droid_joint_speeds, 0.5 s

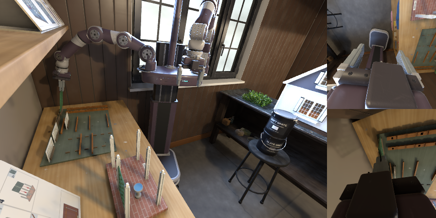R joints 94 67 6 58 5 40 67, 35 -767 1026, 4 -18 -98, -27 95 -18, 2. L joints -28 21 5 99 0 55 28, 414 -1 1243, 0 0 -100, 0 -100 0, 94. Torso joints 897. Base. Camera 1084 -243 1448, -87 17 -46, 14 98 11

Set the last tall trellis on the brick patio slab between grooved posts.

[-0.01, -0.47, 0.31, 0.66, -0.02, -0.38, 0.01, 1.00, -0.01, 0.02, 0.00, -0.02, 0.00, 0.01, 0.01, 0.00, 0.000, 0.000, 0.000, 0.000]
